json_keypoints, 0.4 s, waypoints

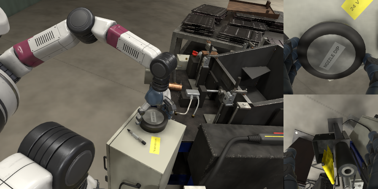R 575 -214 99, 0 0 -100, 0 100 0, 126, tips 0 -75 145, 23 74 147, 0 74 147, -23 74 147. L 771 178 36, -1 2 -100, -91 -43 0, 115, tips 0 68 145, 23 -61 147, 0 -65 146, -23 -61 147. Camera 663 -368 555, 7 80 -60, 100 -3 8
{"right": {"points": [575.8, -214.5, 219.3, 575.3, -287.1, 99.1, 575.5, -141.0, 99.5], "thumb": [0.0, -75.3, 145.1], "index": [23.0, 73.7, 146.7], "middle": [0.0, 73.7, 146.7], "ring": [-23.0, 73.7, 146.7]}, "left": {"points": [772.4, 174.7, 156.2, 709.3, 148.9, 36.5, 831.9, 206.5, 36.1], "thumb": [0.0, 68.0, 145.1], "index": [23.0, -61.3, 146.6], "middle": [0.0, -65.1, 146.2], "ring": [-23.0, -61.3, 146.6]}}

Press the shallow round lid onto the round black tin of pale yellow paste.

{"right": {"points": [576.0, -214.4, 219.2, 575.6, -287.1, 99.0, 575.8, -141.0, 99.4]}, "left": {"points": [772.4, 174.7, 146.6, 716.0, 152.1, 26.9, 825.0, 203.3, 26.5], "thumb": [0.0, 35.9, 148.1], "index": [23.0, -45.0, 148.1], "middle": [0.0, -43.2, 149.1], "ring": [-23.0, -47.3, 148.1]}}
